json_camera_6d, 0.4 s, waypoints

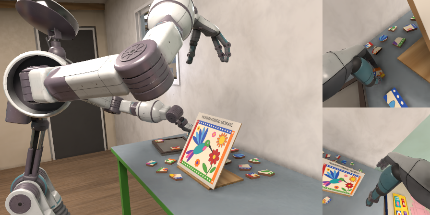R 178 -189 1037, 7 98 16, 97 -10 23, 119, tips 21 -14 152, 30 130 154, 6 130 155. L 213 250 1558, 8 100 5, -99 9 -13, 21, tips 22 -29 154, 23 -87 155, 9 -54 93. Base. Camera 538, -6 -99 -16
{"right": {"position": [0.178, -0.189, 1.037], "rotation": [-0.241, -0.143, 0.960, 0.968, -0.102, 0.227], "gripper": 0.119, "thumb": [0.021, -0.014, 0.152], "index": [0.030, 0.130, 0.154], "middle": [0.006, 0.130, 0.155]}, "left": {"position": [0.213, 0.250, 1.558], "rotation": [0.134, 0.039, -0.990, -0.988, 0.085, -0.130], "gripper": 0.021, "thumb": [0.022, -0.029, 0.154], "index": [0.023, -0.087, 0.155], "middle": [0.009, -0.054, 0.093]}, "base": [0.000, 0.000, 0.000]}

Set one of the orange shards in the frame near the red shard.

{"right": {"position": [0.178, -0.189, 1.037], "rotation": [-0.240, -0.140, 0.961, 0.969, -0.101, 0.227], "gripper": 0.119, "thumb": [0.021, -0.014, 0.152], "index": [0.030, 0.130, 0.154], "middle": [0.006, 0.130, 0.155]}, "left": {"position": [0.213, 0.252, 1.558], "rotation": [0.134, 0.039, -0.990, -0.988, 0.085, -0.130], "gripper": 0.013, "thumb": [0.022, -0.035, 0.153], "index": [0.023, -0.081, 0.155], "middle": [0.009, -0.054, 0.093]}, "base": [0.000, 0.000, 0.000]}
